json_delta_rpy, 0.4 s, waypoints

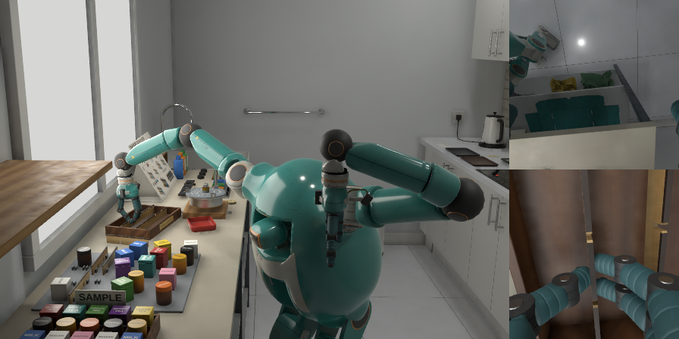R 230 -747 44, -5 6 -100, -57 82 8, 0, tips 0 -9 144, 12 6 146, -12 6 146. L 267 359 272, -1 0 -100, 76 65 0, 126, tips 0 75 145, 12 -74 147, -12 -74 147. Base. Camera 1132 1156 722, -61 -76 -23, -78 62 0

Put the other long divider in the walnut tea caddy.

{"right": {"position": {"x": 0.0, "y": 0.0, "z": -6.0}, "thumb": {"thumb_x": 0.0, "thumb_y": 11.0, "thumb_z": -5.0}, "index": {"index_x": 0.0, "index_y": -9.0, "index_z": -4.0}, "middle": {"middle_x": 0.0, "middle_y": -8.0, "middle_z": -3.0}}, "left": {"position": {"x": 0.0, "y": 0.1, "z": -0.1}, "rotation": {"roll": 0.2, "pitch": -0.5, "yaw": 0.0}}, "base": {"forward": -0.2, "left": -0.2, "turn_left": 0.0}}
